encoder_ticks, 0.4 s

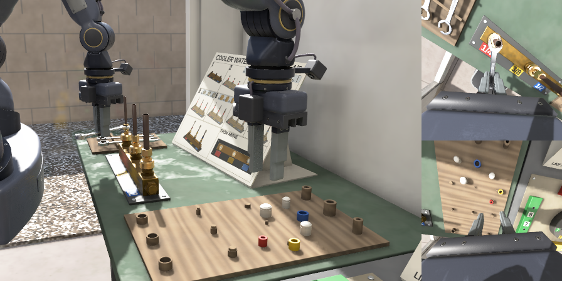R joints 9 35 5 93 -29 53 -2, 500 -268 919, 0 0 -100, 26 -97 0, 36. L joints -10 24 -18 133 -31 25 51, 317 237 873, 0 0 -100, 50 -87 0, 10. Torso joints 530. Base. Camera 195 -843 1131, 34 91 -26, 94 -35 1
2149,2451,2104,3110,1718,2652,2027,36,1939,2317,1842,3564,1692,2332,2634,10,530,0,0,2048

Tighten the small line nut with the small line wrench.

2149,2451,2104,3109,1718,2652,2027,36,1995,2303,1869,3565,1667,2338,2504,0,530,0,0,2048
